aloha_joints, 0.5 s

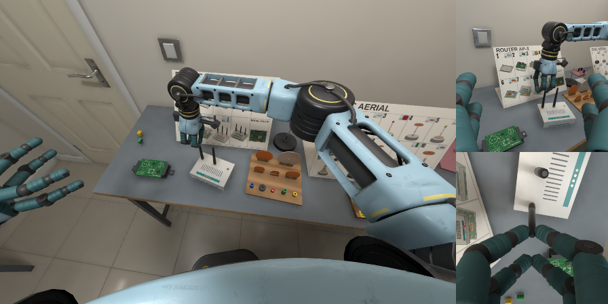R joints 87 3 -93 67 -91 82 86, 511 57 998, 3 7 -100, -93 37 0, 3, tips 19 -9 131, 19 10 131, -19 6 131, -19 -7 131. L joints -27 16 60 140 -64 77 -134, 339 303 1181, 71 -70 -7, -70 -71 7, 112, tips 19 66 131, 19 -66 131, -19 -66 131, -19 66 131. Torso joints 766. Base. Camera 125 -9 1456, 57 -8 -81, -14 -99 0
[-0.475, 0.277, 1.040, 2.442, -1.116, 1.351, -2.336, 1.00, 0.019, 0.066, 0.131, 0.019, -0.066, 0.131, -0.019, -0.066, 0.131, -0.019, 0.066, 0.131, 1.525, 0.046, -1.621, 1.164, -1.589, 1.428, 1.498, 0.03, 0.019, -0.009, 0.131, 0.019, 0.010, 0.131, -0.019, 0.006, 0.131, -0.019, -0.007, 0.131, 0.766, 0.000, 0.000, 0.000]

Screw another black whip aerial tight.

[-0.475, 0.277, 1.040, 2.441, -1.116, 1.351, -2.337, 1.00, 0.019, 0.066, 0.131, 0.019, -0.066, 0.131, -0.019, -0.066, 0.131, -0.019, 0.066, 0.131, 1.540, 0.050, -1.642, 1.167, -1.640, 1.455, 2.703, 0.00, 0.019, -0.007, 0.131, 0.019, 0.008, 0.131, -0.019, 0.004, 0.130, -0.019, -0.005, 0.130, 0.766, 0.000, 0.000, 0.000]
